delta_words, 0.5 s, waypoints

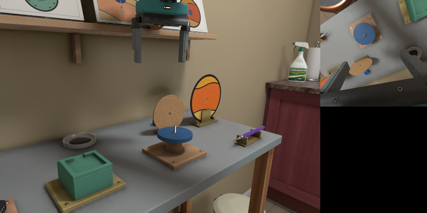R 2 19 543, -1 100 2, -90 0 -44, 106. Camera 265, 1 25 97, 100 -2 0

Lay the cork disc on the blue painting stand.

R right 15 down 3 near 11 tipaway 13 cw 15 tipleft 6 close 11
